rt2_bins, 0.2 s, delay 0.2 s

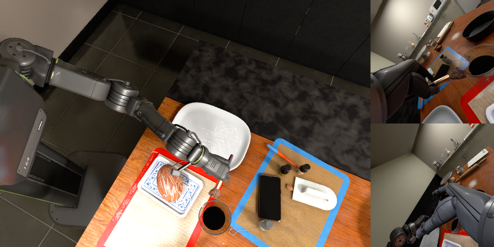R 505 -298 294, 29 95 9, 96 -29 -3, 81, tips 13 -10 103, 18 89 104, 3 90 105, -11 90 102, -24 88 86. L 685 -37 134, 31 2 -95, -85 47 -26, 3, tips 13 -29 104, 14 -52 105, 5 -38 53, -9 -35 47, -18 -35 43. Camera 600 -218 924, -5 42 -91, 100 7 -2

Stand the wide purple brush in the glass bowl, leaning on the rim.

0 128 128 128 128 128 128 0 128 128 128 128 128 128 128 128 128 128 128 128 128 128 128 127 116 121 131 128 128 255 128 128 128 128 128 128 128 128 128 128 128 128 128 128 128
